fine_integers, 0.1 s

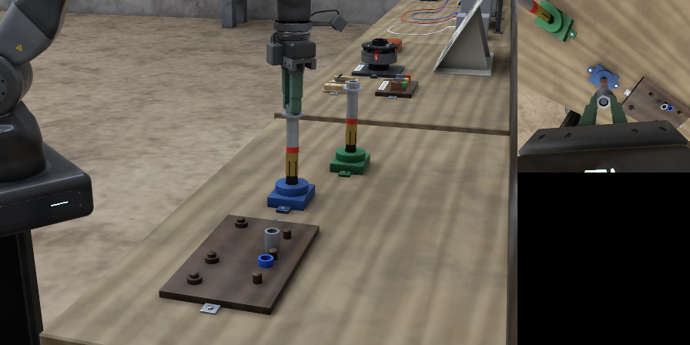R 382 444 192, 0 0 -100, 96 -26 0, 23. Camera 1432 -344 538, -78 53 -34, 56 83 -1
38215,44364,19156,24939,19032,-9,2314

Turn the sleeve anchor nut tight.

38137,44411,19082,24852,19138,-25,3413
